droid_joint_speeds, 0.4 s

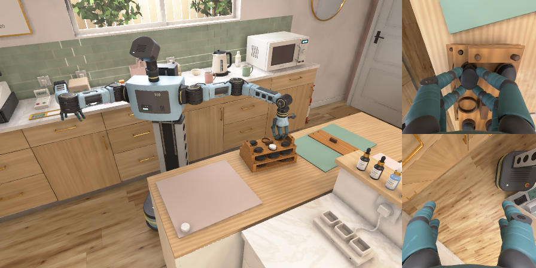R joints 98 26 84 116 83 89 -52, 78 -591 181, 0 0 -100, 0 100 0, 112, tips 19 -66 131, 19 66 131, -19 66 131, -19 -66 131. L joints 92 130 -94 76 -90 87 -29, 71 727 129, 0 0 -100, 90 43 0, 20, tips 19 19 131, 19 -18 131, -19 -12 130, -19 13 129. Torso joints 681. Base. Camera 1306 502 916, -83 -16 -54, -17 99 -4

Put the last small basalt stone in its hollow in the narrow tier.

[0.00, 0.00, 0.00, 0.00, 0.00, 0.00, 0.00, 0.00, 0.000, 0.000, 0.000, 0.000, 0.000, 0.000, 0.000, 0.000, 0.000, 0.000, 0.000, 0.000, 0.00, 0.00, 0.00, 0.01, 0.00, 0.00, 0.00, 0.75, 0.000, 0.012, -0.001, 0.000, -0.017, 0.002, 0.000, -0.012, 0.002, 0.000, 0.013, 0.002, 0.000, 0.000, 0.000, 0.000]
